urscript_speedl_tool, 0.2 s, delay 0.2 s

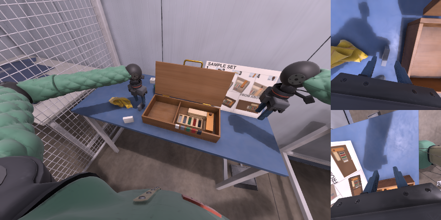R 457 409 343, 0 100 0, -31 0 -95, 40. L -171 511 545, 0 100 0, 87 0 -49, 50. Base. Head 12 48. Camera 589, 0 74 67, 100 0 0

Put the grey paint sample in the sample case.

speedl(in_tool([0.000, 0.000, 0.000, 0.00, 0.00, 0.00]), a=5) # right
rq_move(162) # right
speedl(in_tool([0.002, -0.004, 0.084, 0.00, 0.00, 0.00]), a=5) # left
rq_move(138) # left
set_base([0.000, 0.000, 0.00])
set_head([0.00, 0.00])
